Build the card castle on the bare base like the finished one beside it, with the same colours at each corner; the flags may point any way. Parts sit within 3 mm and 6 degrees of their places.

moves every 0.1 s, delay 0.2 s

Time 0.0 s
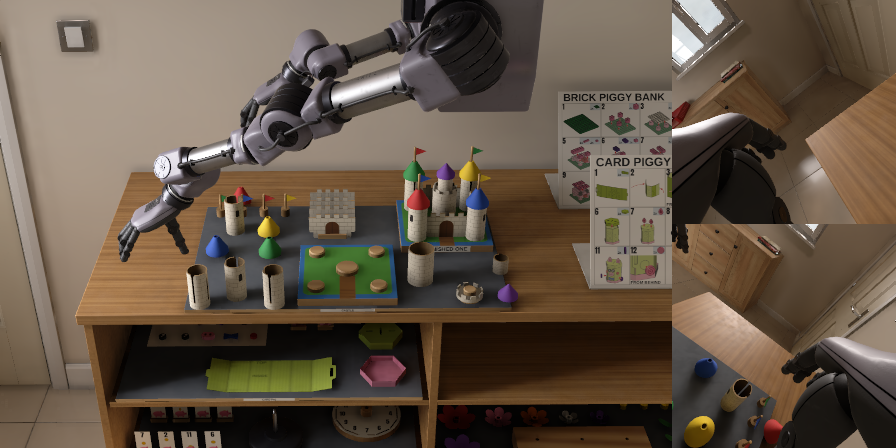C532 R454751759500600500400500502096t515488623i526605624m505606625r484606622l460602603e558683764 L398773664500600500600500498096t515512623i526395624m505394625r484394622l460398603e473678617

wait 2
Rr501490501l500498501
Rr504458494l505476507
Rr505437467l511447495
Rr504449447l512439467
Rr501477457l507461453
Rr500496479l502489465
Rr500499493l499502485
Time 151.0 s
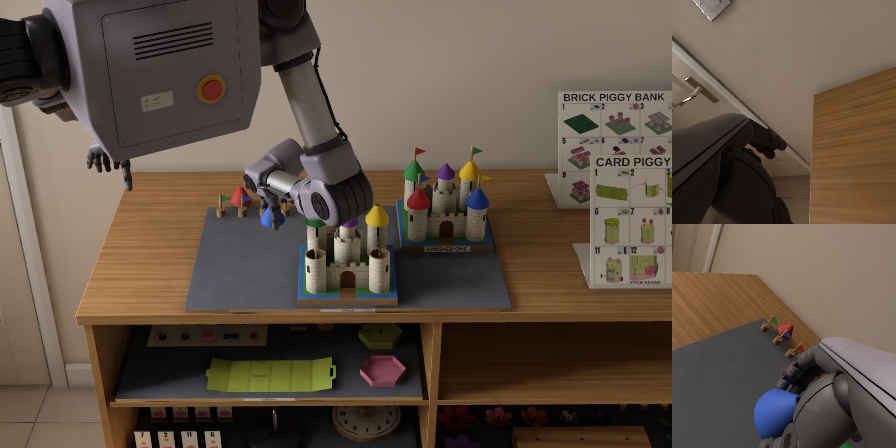C532 R458780708499600500479500598048t515514625i523577625m505577625r488542558l472539552e495713612 L365773745500600500550500413096t515512623i526395624m505394625r484394622l460398603e363678657

R537483483500524500500t500510499m500495499r500501498
R538483483500524500500t500508499i500496499m500496499
R538482483500524499500t500507499
R537483483500524499500t500506499m500497499r500499501
R537483483499524500500i500497500l500499501
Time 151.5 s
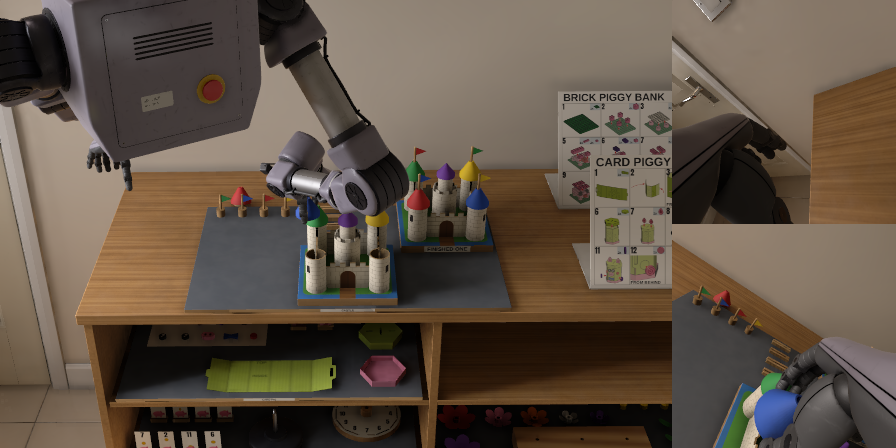C532 R480770697500600501528499596047t515515624i523577625m505577625r488543556l472540551e513699603 L365773745500600500550500413096t515512623i526395624m505394625r484394622l460398603e363678657

R538483483499524500500t501509499
R539483483500524499500t501511499i500496500m500496499
R539486482500524499500i500495499m500495499r500501499l500501499
R538492482499525500500
R535508485499523500500
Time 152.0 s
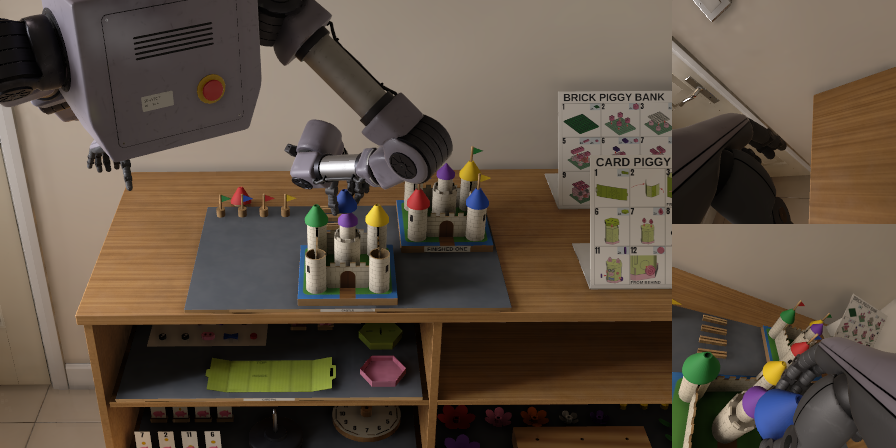C532 R498761689500600501563499577047t515515624i523577625m505577625r488542557l472539552e528686606 L365773745500600500550500413096t515512623i526395624m505394625r484394622l460398603e363678657

R531524487500520499500
R520540490500513499500
R507548496
R500543499
R499531500
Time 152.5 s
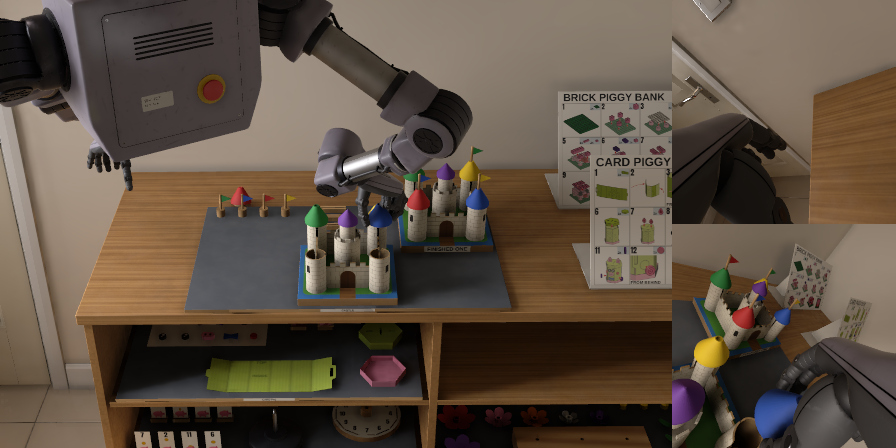C532 R515769681501600501587499549047t515515624i523577625m505577625r488543556l472540551e533681609 L365773745500600500550500413096t515512623i526395624m505394625r484394622l460398603e363678657

R500516500
hold
hold
hold
R501503500
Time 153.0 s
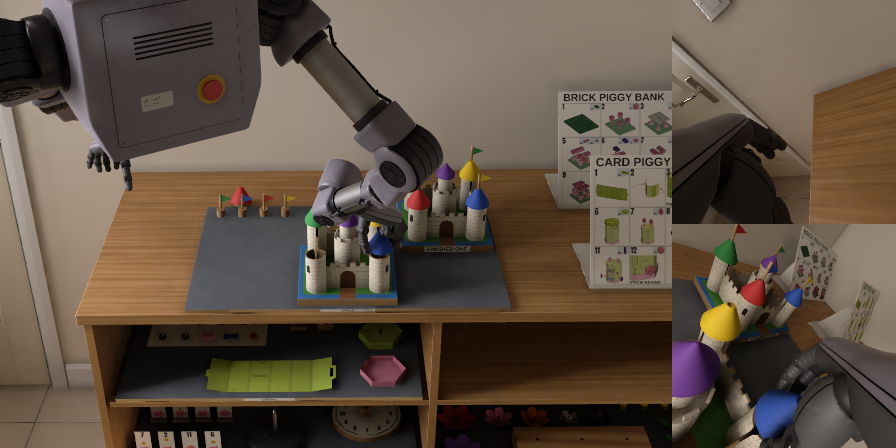C532 R515783681501600501587499549047t515515624i523577625m505577625r488543556l472540551e522692605 L365773745500600500550500413096t515512623i526395624m505394625r484394622l460398603e363678657

R501507499501500500500
R500509499
R499509499
hold
hold
